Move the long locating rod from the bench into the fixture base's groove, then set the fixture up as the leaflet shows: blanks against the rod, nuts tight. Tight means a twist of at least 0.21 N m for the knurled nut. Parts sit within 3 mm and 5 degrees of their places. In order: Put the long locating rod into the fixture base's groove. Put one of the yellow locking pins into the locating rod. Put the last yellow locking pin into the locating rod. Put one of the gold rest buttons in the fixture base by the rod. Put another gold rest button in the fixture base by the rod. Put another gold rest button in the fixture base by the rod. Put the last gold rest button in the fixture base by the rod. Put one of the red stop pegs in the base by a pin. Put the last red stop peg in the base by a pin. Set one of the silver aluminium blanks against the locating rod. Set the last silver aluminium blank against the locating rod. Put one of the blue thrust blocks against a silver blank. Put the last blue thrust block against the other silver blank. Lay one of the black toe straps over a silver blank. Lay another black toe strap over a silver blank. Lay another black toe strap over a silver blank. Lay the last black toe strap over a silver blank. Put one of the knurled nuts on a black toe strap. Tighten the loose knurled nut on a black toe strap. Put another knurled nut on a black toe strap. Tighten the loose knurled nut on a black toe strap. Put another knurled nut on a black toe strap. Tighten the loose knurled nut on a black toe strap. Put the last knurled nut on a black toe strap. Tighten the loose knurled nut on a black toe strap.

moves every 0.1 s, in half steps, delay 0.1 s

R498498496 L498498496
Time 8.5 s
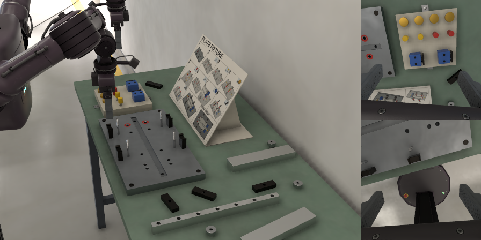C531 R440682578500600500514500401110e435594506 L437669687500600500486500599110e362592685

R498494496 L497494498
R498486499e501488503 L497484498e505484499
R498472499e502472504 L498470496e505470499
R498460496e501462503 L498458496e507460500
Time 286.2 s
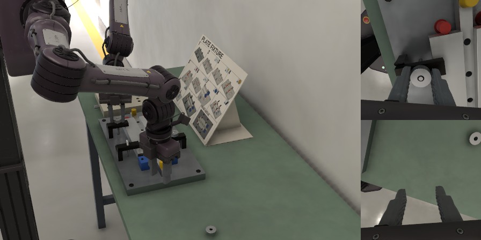C531 R482700512500600500571500429042e434599465 L439718621500600500599500483029e440606682

L496502502500618500500e510482487
L496502502500618500500e506490490
L496502502500618500500e503496495
L496502502500618500500e501500498
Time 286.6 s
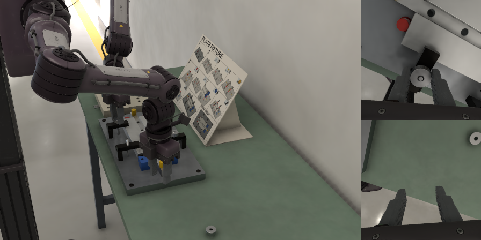C531 R482700512500600500571500429042e434600465 L440718621500600500558500419029e441603680

L495502501501618498500e500504496
L495502501501618498500e499506497
L495502501502618501500e502502497
L495500501502618501500e501502498
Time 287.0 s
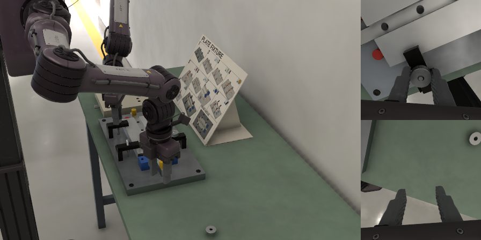C531 R482700512500600500571500429042e434599465 L440718621501600500474500404029e441603680

L495500501502618501500e502502501
L495500501502618501500e503500499
L495500501500618500500e500500500
L495500501500618500500e500500500
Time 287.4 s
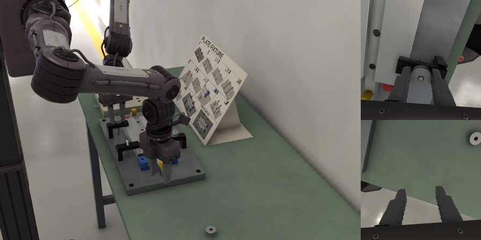C531 R482700512500600500571500429042e434600465 L439718621500600500408500460029e441603680

L496500502501618498500e502496497
L496500502501618498500e500500496
L496500502501608498500e501498494
L496500502500568500500
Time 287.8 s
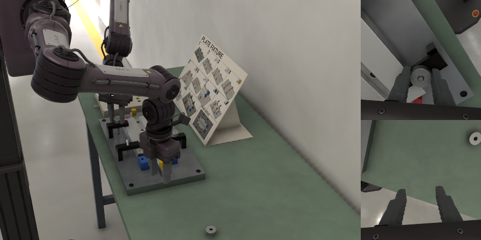C531 R482700512500600500571500429042e434599465 L439718621500600499416500554029e441602680

hold
L496500502
L496500502500500500500
L496500502500500500510
L496500502500500500509
hold
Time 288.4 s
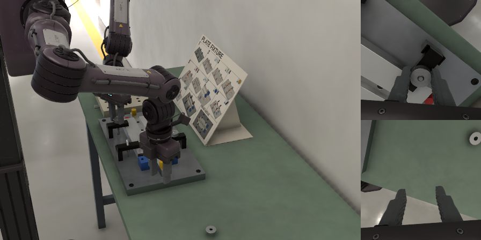C531 R482700512500600500571500429042e434599465 L439718621500600499422500562029e442602679

hold
L497500501500492500500
L498500499500452500500
L500498500501410498500
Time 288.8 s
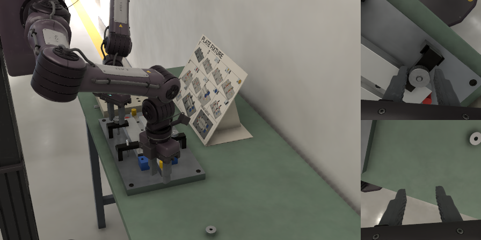C531 R482700512500600500571500429042e434599465 L439719621500600499413500550038e441603680

L499498502501392498500
L499500502498388499500
L499500502498386499500
L499500502500388500500
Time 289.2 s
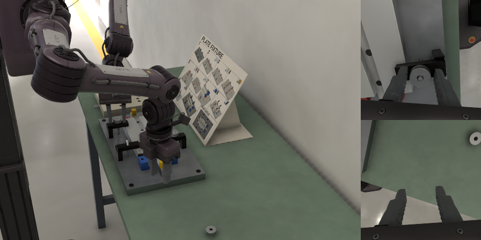C531 R482700512500600500571500429042e434599465 L439719621500600500405500468038e437611685

L497500501500388500500
L497498501500388500500
L497498501500388500500e486528508
L497500501500388500500
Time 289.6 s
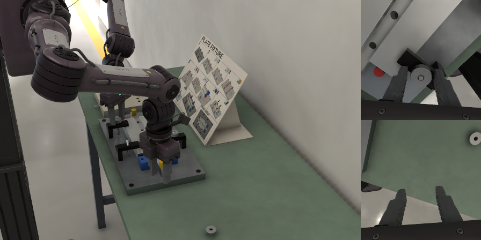C531 R482700512500600500571500429042e434599465 L439719621500600500461500408038e433618688

L499500502501386498500
L496500502501388498500
L496500502500388500500e485524505
L496500502498388499500e495506501
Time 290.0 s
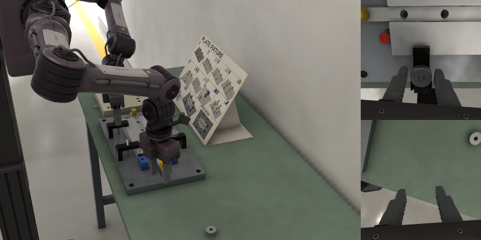C531 R482700512500600500571500429042e434599465 L439719621500600501545501411038e429624689

L497498501498388499500e501498498
L497498501500388500500e505496496
L497500501500388500500e505496496
L497500501500386500500e501502498
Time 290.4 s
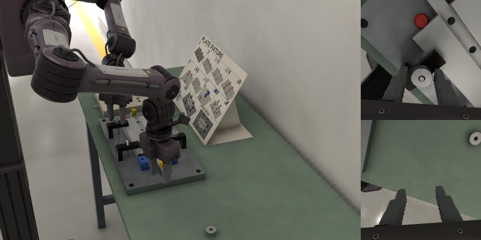C531 R482700512500600500571500429042e434599465 L439719621500600500597500475038e430624689

L497498501500386500500e501500498
L497498501500388500500
L497500501500388500500e502500497
L497500501500396500462e504498498
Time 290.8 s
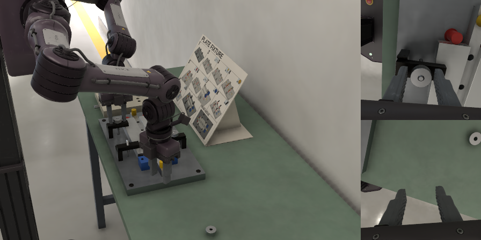C531 R482700512500600500571500429042e434599465 L439719621499600500582500557038e429624689

L500498500498436499500
L497500501498476499500
L496500502500496500500
L496500502500508500500
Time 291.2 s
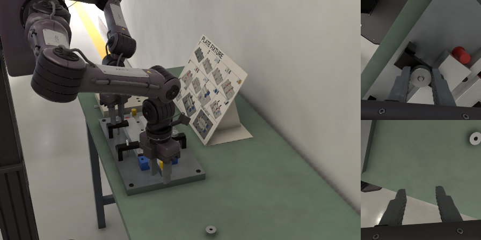C531 R482700512500600500571500429042e434599465 L439719621500600500562500578029e429625690

L496500502500548500500
L496500502500590500500e518476490
L496500502500610500500
L496498502500614500500
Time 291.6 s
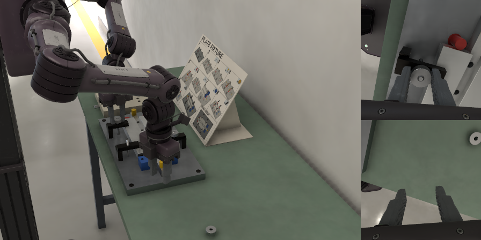C531 R482700512500600500571500429042e434599465 L439719621499600500590501543029e430622689

L496498502500612500500e520470486
L496498502501612498500
L496498502501614498500
L495498501500612500500
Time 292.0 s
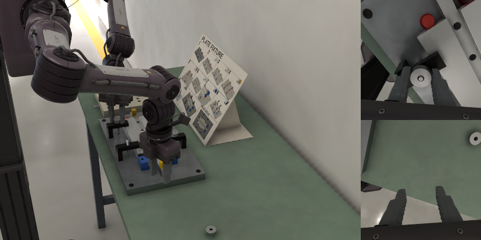C531 R482700512500600500571500429042e434599465 L439719621500600500591500459029e434616687

L495498501500612500500e520466479
L495498501501614498500
L495498501501614498500
L495498501502612501500e521464477
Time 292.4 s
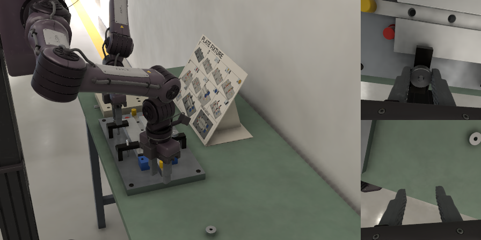C531 R482700512500600500571500429042e434599465 L439719621501600500518500402029e439608683

L495498501502612501500
L495498501502612501500e508486486
L495498501502612501500e503498499
L496498502500612500500e501496498
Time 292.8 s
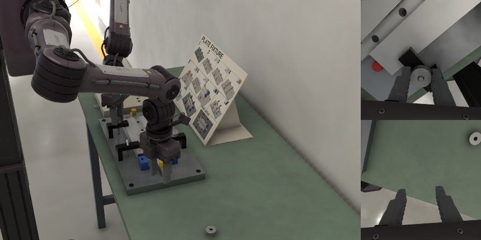C531 R482700512500600500571500429042e434599465 L439719621500600500438500421029e441604680

L496498502500614500500e499500502
L495498504500614500500e499496497
L495498504501612498500e499500502
L496498502503612499500e502502497
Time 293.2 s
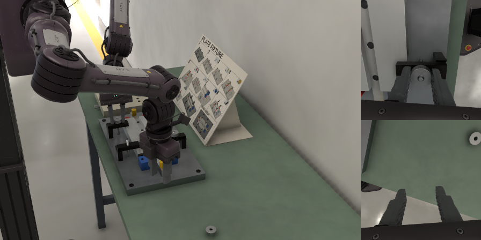C531 R482699512500600500571500429042e434599465 L439719621500600499401500485029e441603680

L496498502503612499500e504500498
L496498502500606500500
L496498502500566500500
L496498502500524500500
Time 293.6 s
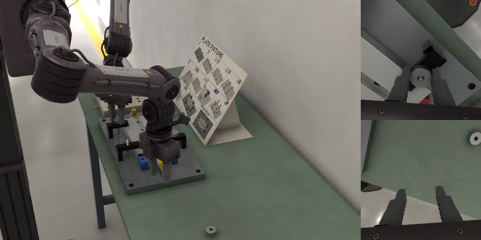C531 R482700512500600500571500429042e434599465 L439719621500600499421500561029e442601679

hold
hold
L496498502500498500510
L496498502500498500509
hold
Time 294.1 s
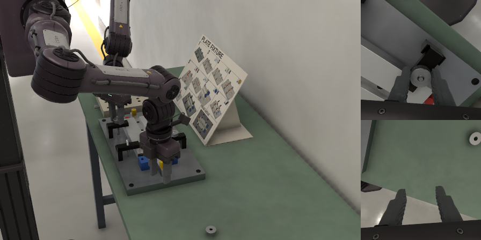C531 R482700512500600500571500429042e434599465 L439719621500600499422500563029e442601678

hold
L499498502500492500500
L499498502500452500500
L497498501500410500500
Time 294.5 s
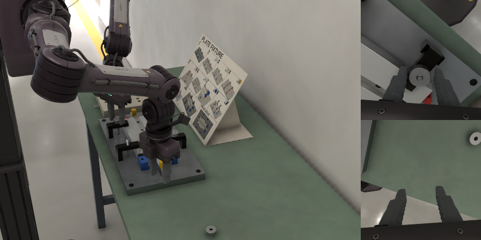C531 R482700512500600500571500429042e434599465 L439719621500600500418500557038e442601679

L498500499500392500500
L497500501501388498500
L497500501501386498500
L497500501498388499500
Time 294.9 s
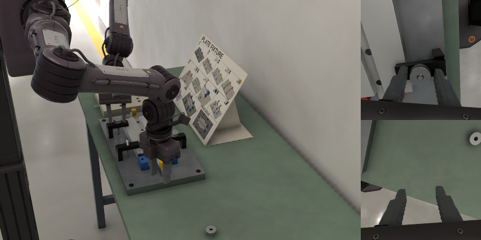C531 R482700512500600500571500429042e434599465 L439719621500600500405500469038e438610684

L499500502498388499500
L497498501500388500500
L497498501500388500500e487526506
L497500501500388500500
